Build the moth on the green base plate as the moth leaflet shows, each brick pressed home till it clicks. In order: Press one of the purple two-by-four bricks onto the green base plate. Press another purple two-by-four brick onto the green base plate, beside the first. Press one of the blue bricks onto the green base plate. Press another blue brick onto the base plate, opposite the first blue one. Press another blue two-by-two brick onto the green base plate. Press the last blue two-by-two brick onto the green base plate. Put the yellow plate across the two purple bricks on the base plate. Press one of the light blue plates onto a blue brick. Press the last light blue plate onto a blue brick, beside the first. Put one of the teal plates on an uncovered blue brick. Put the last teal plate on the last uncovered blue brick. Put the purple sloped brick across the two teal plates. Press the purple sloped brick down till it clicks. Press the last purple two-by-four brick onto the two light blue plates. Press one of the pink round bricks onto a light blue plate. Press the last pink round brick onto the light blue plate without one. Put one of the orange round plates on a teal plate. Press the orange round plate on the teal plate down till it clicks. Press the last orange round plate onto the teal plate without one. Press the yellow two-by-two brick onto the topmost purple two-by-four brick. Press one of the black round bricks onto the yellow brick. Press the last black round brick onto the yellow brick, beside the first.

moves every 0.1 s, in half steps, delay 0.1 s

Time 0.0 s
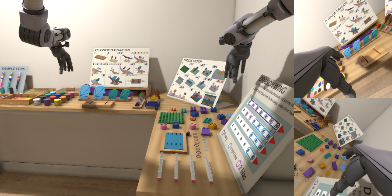C514 R589542492500600500512500599096t515488623i526605624m505606625r484606622l460602603e598464392 L389546589500600500488500401096t515512623i526395624m505394625r484394622l460398603e398496485

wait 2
Lr501511501l500502501
Lr504542494l505524507
Lr505564467l511553495
Lr504553447l512561468
Lr501525456l508541453
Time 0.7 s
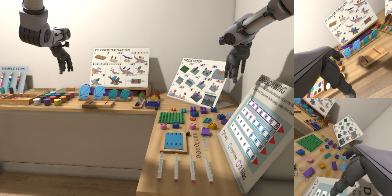C514 R589542492500600500512500599096t515488623i526605624m505606625r484606622l460602603e598464392 L389546589500600500488500401096t515512623i526395624m505394625r488448605l469437607e398496485

Lr500504477l502512464
Lr500501493l499499484
Lr500500495l500499494
R501498502 Ll500500496
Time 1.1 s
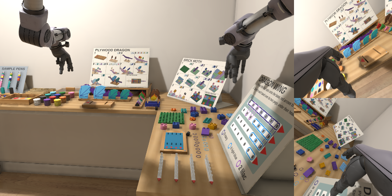C514 R589542492500600500512500599096t515488623i526605624m505606625r484606622l460602603e598464392 L389546589500600500488500401096t515512623i526395624m505394625r489461570l473462563e398496485

R501496508501502497500
R503488521501504497500
R504480533502508495500
R506470548502510495500
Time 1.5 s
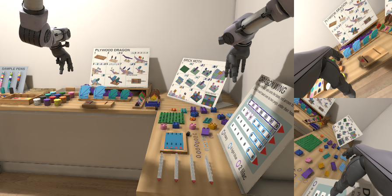C514 R590540495501600500514499599096t515488623i526605624m505606625r484606622l460602603e596468393 L389546589500600500488500401096t515512623i526395624m505394625r489460567l473462560e398496485

R503462556502510495500
R498452564502510495500
R492444565502510495500
R481436570501508497500
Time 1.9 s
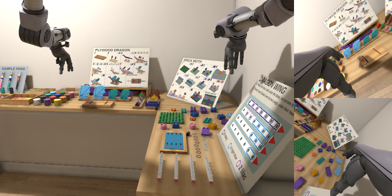C514 R590532506505600502521497598096t515488623i526605624m505606625r484606622l460602603e590481402 L389546589500600500488500401096t515512623i526395624m505394625r489460567l473462560e399496485

R474428569498504501500
R468422565499500503500
R462422557497496503500
R457420550498494505500
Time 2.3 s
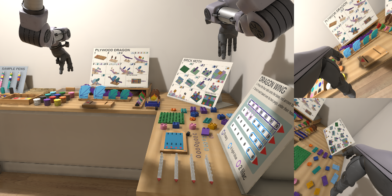C514 R585517520504600501524498597096t515488623i526605624m505606625r484606622l460602603e580495420 L389546589500600500488500401096t515512623i526395624m505394625r489460567l473462560e399496485

R455424542498490505500
R458428534500488504500
R464436527499488503500
R472450517499490503500
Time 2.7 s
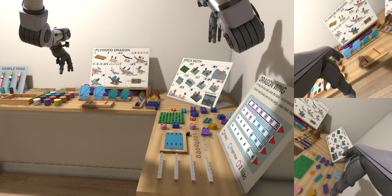C514 R576501528501600501517499599096t515488623i526605624m505606625r484606622l460602603e572500439 L389546589500600500488500401096t515512623i526395624m505394625r489460567l473462560e399496485

R481464511
R489480505500496500500
hold
hold
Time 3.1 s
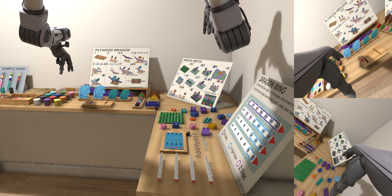C514 R572495530500600500512500599096t515488623i526605624m505606625r484606622l460602603e570500445 L389546589500600500488500401096t515512623i526395624m505394625r489460567l473462560e399496485

hold
L501494487t500499500i500501500m500501500
L503488472t500496501i500504501m500504500
L504480450t500493501i499507501m500508500
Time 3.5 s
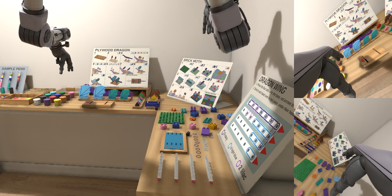C514 R572495530500600500512500599096t515488623i526605624m505606625r484606622l460602603e570500445 L389545587500600500488500401096t515511623i526396625m505394625r489460567l473462560e397497482

L506472436t500491501i499509501m500510500
L507466418i499510500m500511500
L508460406t500495500i500504500m500505500
L509456397t500495500i500503500m500505500
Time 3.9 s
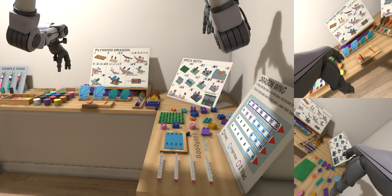C514 R572495530500600500512500599096t515488623i526605624m505606625r484606622l460602603e570500445 L391539573500600501488500401081t515502624i525407626m505406625r489460567l473462560e389500466

L509456397t500494501m500502500r500500499
L509458399t500484501i499508501m500508500r500500497l500500498
L509458399t500499500i500501500m500501500r500499500l500501500
L508460406t500495500i500502500m500503500r500499500l500500499
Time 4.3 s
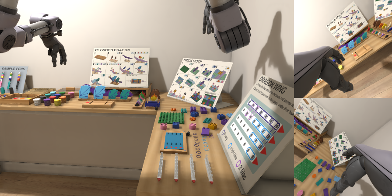C514 R572495530500600500512500599096t515488623i526605624m505606625r484606622l460602603e570500445 L392531555499600501488501401071t515495625i524409626m505410625r489460566l473462559e379498451

L507464418t500507499i500497499m500497500r500500501l500500501
L506472436
L504480454
L504490474
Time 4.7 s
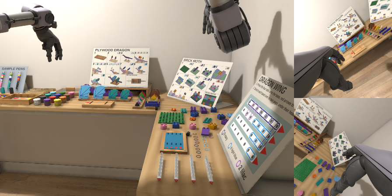C514 R572495530500600500512500599096t515488623i526605624m505606625r484606622l460602603e570500445 L394523537500600500488500401072t515496624i524409625m505410625r489460566l473463559e360482435

L500496491
hold
hold
hold
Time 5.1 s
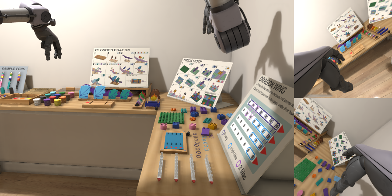C514 R572495530500600500512500599096t515488623i526605624m505606625r484606622l460602603e570500445 L394522535500600500488500401073t515497624i525409625m505409625r489460566l473462559e358480435

B500501497
B500502492
B501504486
B501506480
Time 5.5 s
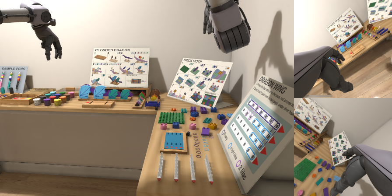C514 R573495529500600500514500599096t515488623i526605624m505606625r484606622l460602603e569500443 L395522536500600500486500401073t515497624i525409625m505409625r489460566l473462559e358480438

B501508474
B501509468
B502510462
B502512457
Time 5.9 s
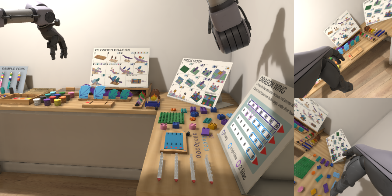C514 R578495522500600500521500598096t515488623i526605624m505606625r484606622l460602603e567500436 L400522543500600500479500402073t515497624i525409625m505409625r489460566l473462559e356480449

B502514452
B502515447
B503516442
B504517438
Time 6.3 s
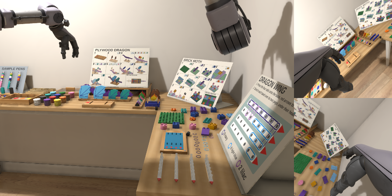C514 R584495508500600500535499594096t515488623i526605624m505606625r484606622l460602603e561500424 L412522554500600500465500406073t515497624i525409625m505409625r489460566l473462559e354480469

L500500500 B504519433
B504520429
B504521425
B504522422
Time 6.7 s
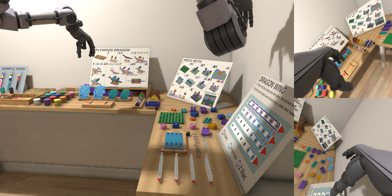C514 R590495489500600500553500585096t515488623i526605624m505606625r484606622l460602603e551500410 L430522567500600500447500415073t515497624i525409625m505409625r489460566l473462559e357480495

R501500502 B504523419
B505523416
B505524414
B505524412
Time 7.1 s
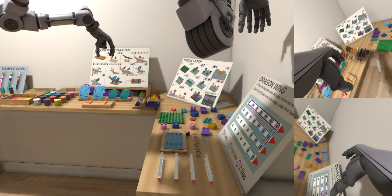C514 R592495464500600500571499571096t515488623i526605624m505606625r484606622l460602603e536500397 L454522578500600500429500429073t515497624i525409625m505409625r489460566l473462559e367480525

B505525410
B506526409
B505526410
B505525411
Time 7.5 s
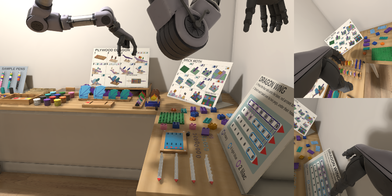C514 R588495438500600500587499550096t515488623i526605624m505606625r484606622l460602603e516500387 L483522583500600500413500450073t515497624i525409625m505409625r489460566l473462559e385480554

B505525408
B506524411
B505525412
B505524414
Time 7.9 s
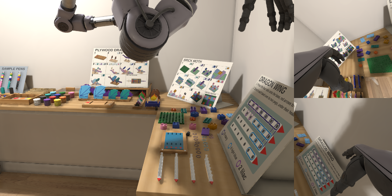C514 R576495412500600500597499526096t515488623i526605624m505606625r484606622l460602603e493500382 L513522579500600500403500474073t515497624i525409625m505409625r489460566l473462559e411480577

B505524416
B505524415
B505523418
B504521422
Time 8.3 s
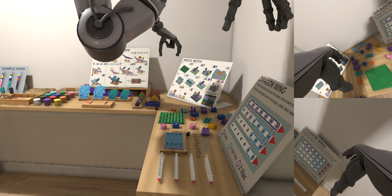C514 R560495393501600500600499502096t515488623i526605624m505606625r484606622l460602603e473500383 L539522570500600500400500498073t515497624i525409625m505409625r489460566l473462559e439480592

B504520426
B504520430
B504519432
B503518437
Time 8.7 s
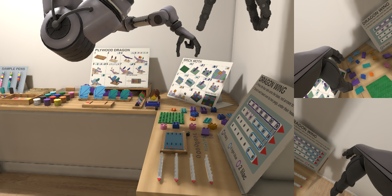C514 R542495379501600500598499481096t515488623i526605624m505606625r484606622l460602603e455500388 L559522556500600500402500519073t515497624i525409625m505409625r489460566l473462559e466480599

B502516442
B502515446
B503513452
B502512457
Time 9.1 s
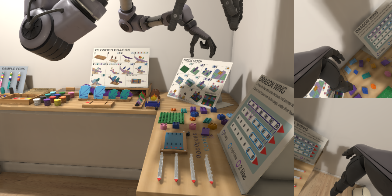C514 R527495371501600500594499465096t515488623i526605624m505606625r484606622l460602603e443500394 L572522543500600500406500535073t515497624i525409625m505409625r489460566l473462559e486480601

B502511461
B501510467
B501508473
B501506480
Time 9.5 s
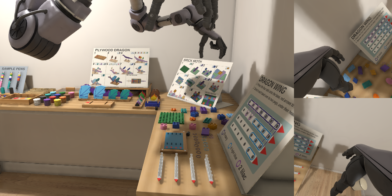C514 R516495367500600500589499455096t515488623i526605624m505606625r484606622l460602603e436500398 L580522534500600500411500545073t515497624i525409625m505409625r489460566l473462559e499480600

B501504486
B500502492
hold
hold
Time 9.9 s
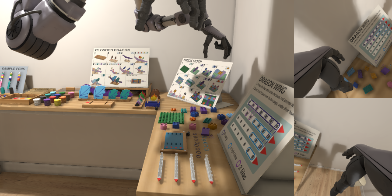C514 R513495366500600500588500452096t515488623i526605624m505606625r484606622l460602603e434500400 L582522530500600500412500548073t515497624i525409625m505409625r489460566l473462559e503480600

hold
hold
R500506500 L500506500
R500518500e500518500 L500518500e500518500
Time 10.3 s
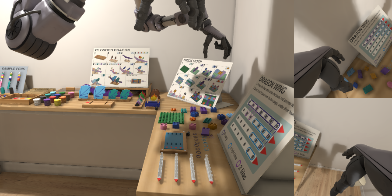C514 R513495366500600500588500452096t515488623i526605624m505606625r484606622l460602603e434500400 L582522530500600500412500548073t515497624i525409625m505409625r489460566l473462559e502481600

R500532500e501534497 L500532500e503532503
R500546500e499546498 L500546500e500546500
R500552500e496546506 L500552500e491556491
R498552501e496546506 L500552500e494552492
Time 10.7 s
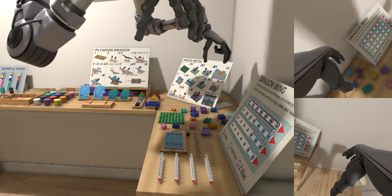C514 R513502366500600500588500452096t515488623i526605624m505606625r484606622l460602603e434508401 L582530530500600500412500548073t515497624i525409625m505409625r489460566l473462559e502489599

R500548500e497546503 L500548500e496550495
R502542499e500542500 L500542500e499544498
R500540500e502542499 L499540498e501540502
R500542500e500544500 L500542500e501542502
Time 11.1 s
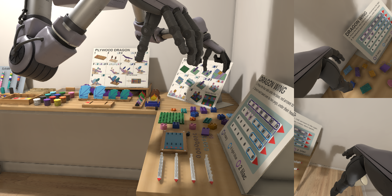C514 R513511366500600500588500452096t515488623i526605624m505606625r484606622l460602603e434515401 L582539530500600500412500548073t515497624i525409625m505409625r489460566l473462559e501497598

R500542500e499544498 L500542500e501542502
R500544500e500544500 L500544500e500544500
R500542500e500544500 L500542500e500542500
R500544500e500544500 L500542500e500544500
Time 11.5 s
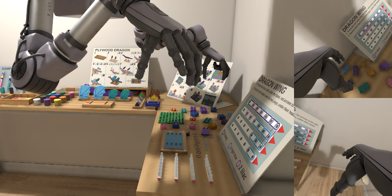C514 R512521366500600500588500452096t515488623i526605624m505606625r484606622l460602603e434526401 L582549530500600500412500548073t515497624i525409625m505409625r489460566l473462559e501508598

R500534500e504540494 L500534500e506534508
R500522500e505532491 L500524500e510522513
hold
hold
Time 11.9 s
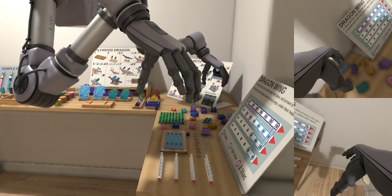C514 R513527366500600500588500452096t515488623i526605624m505606625r484606622l460602603e434533400 L582555530500600500412500548073t515497624i525409625m505409625r489460566l473462559e503513600

hold
hold
L500500500
R500502500 L504506498
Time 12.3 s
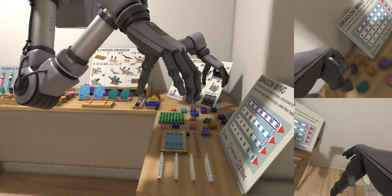C514 R513527366500600500588500452096t515488623i526605624m505606625r484606622l460602603e434533400 L582555530500600500412500548073t515497624i525409625m505409625r489460566l473462559e503513600

L514522496500502500500
L526544488500510500500
L538564483500522500500
L547580479500530500500
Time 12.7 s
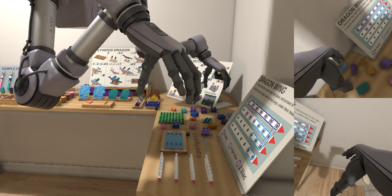C514 R512527366500600500588500452096t515488623i526605624m505606625r484606622l460602603e434533400 L586561529500600500415500552073t515497624i525409625m505409625r489460566l473462559e502522591

L554588478500536500500
L554590478499538498500
L548586480499536498500
L537580485499530498500
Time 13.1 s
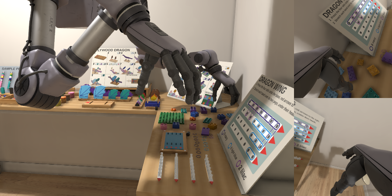C514 R512527366500600499588500452096t515488623i526605624m505606625r484606622l460602603e434533400 L596579524499600500431500572073t515497624i525409625m505409625r489460566l473462559e509530575

L523562492502518499500
L510544498502510499500
L502522499
hold
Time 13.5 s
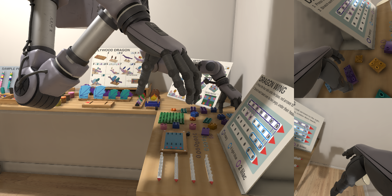C514 R512527366500600500588500452096t515488623i526605624m505606625r484606622l460602603e434533400 L601591523500600500440500580073t515497624i525409625m505409625r489460566l473462559e512532569

hold
L501516502
L501532502500498500500
L499540503
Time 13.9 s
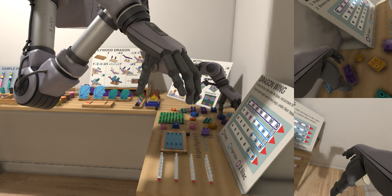C514 R513527366500600500588500452096t515488623i526605624m505606625r484606622l460602603e434533400 L601593523500600500440500580073t515497624i525409625m505409625r489460566l473462559e512533567

L499534503
L500522500
hold
L500500500
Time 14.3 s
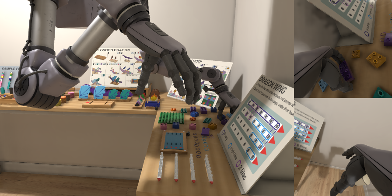C514 R512527366500600500588500452096t515488623i526605624m505606625r484606622l460602603e434533400 L601599523500600500439500579073t515497624i525409625m505409625r489460566l473462559e512534565

hold
hold
hold
Lt500496500i500504500m500503500
Lt500494500i500505500m500505500
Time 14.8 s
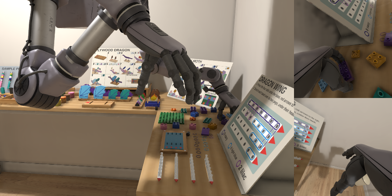C514 R513527366500600500588500452096t515488623i526605624m505606625r484606622l460602603e434533400 L601599523500600500439500579072t515497624i524410625m505410625r489460566l473462559e512534565

Li500505500m500505500
Lt500495500i500505500m500505500
Lt500495500i500505500m500505500
Lt499500500i500505500m500505500
Lt500493500i500503500m500503499
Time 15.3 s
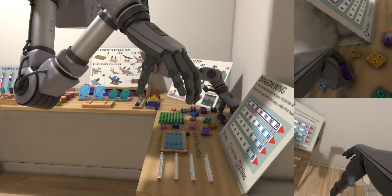C514 R512527366500600500588500452096t515488623i526605624m505606625r484606622l460602603e434533400 L601599523500600500439500579061t515492624i524416625m505416625r489460566l473462559e512534565

Lt501476497i499510499m500510498r500499498l500500498
Lt503459491i499517498m500516496r500500497
Lt504457489i498520497m500519495l500500497
Lt504457488i498522496m500522494r500500497
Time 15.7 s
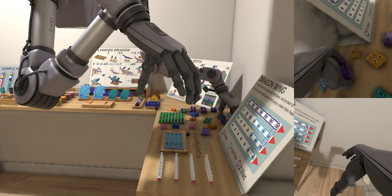C514 R512527366500600500588500452096t515488623i526605624m505606625r484606622l460602603e434533400 L601599523500600500439500579058t514489624i524417625m505416625r489460564l473462558e512534565

Li498523496r500500497l500500498
Ll500500498
Lt505457488r500500497l500500498
hold
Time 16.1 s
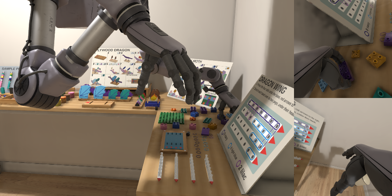C514 R512527366500600500588500452096t515488623i526605624m505606625r484606622l460602603e434533400 L601599523500600500439500579057t514489624i524417625m505417625r489460560l473462555e512534565

L500494500r500499497l500499498
L500484500
L500472500
L500462500t506457488r500499499l500499498
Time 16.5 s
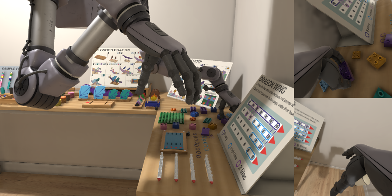C514 R513527366500600500588500452096t515488623i526605624m505606625r484606622l460602603e434533400 L601596523500600500439500579057t514489624i524417625m505417625r488459557l473462553e512533567

L500466500
hold
Lm500522495r500499499l500499499
hold
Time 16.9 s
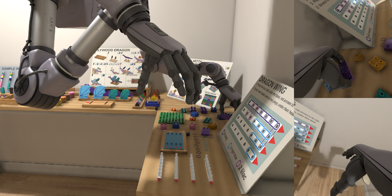C514 R513527366500600500588500452096t515488623i526605624m505606625r484606622l460602603e434533400 L601591523500600500439500579057t515489624i524417625m505417625r488458557l472461551e512532569

hold
B497500500
B488498500
L498500501 B475496500
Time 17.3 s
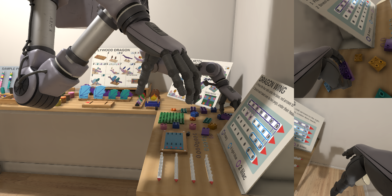C514 R512527366500600500588499452096t515488623i526605624m505606625r484606622l460602603e433533400 L600591523500600500439500579057t515489624i524417625m505417625r488457556l472460551e510532569

L494502501500500500500 B461494500
B451493500
B442491500
B436490501
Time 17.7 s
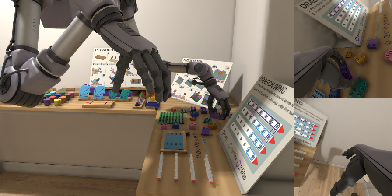C514 R493527373500600500588500452096t515488623i526605624m505606625r484606622l460602603e415533407 L582591530500600500439500579057t515489624i524417625m505417625r488457556l472460551e492532576

B435490501
B436491500
B438491500
B445492500
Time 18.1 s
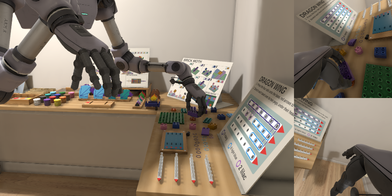C514 R468527382500600500588500452096t515488623i526605624m505606625r484606622l460602603e390533416 L556591539500600500439500579057t515489624i524417625m505417625r488457556l472460551e467532585

B455493501
B467495500
L504498500 B480497500
hold
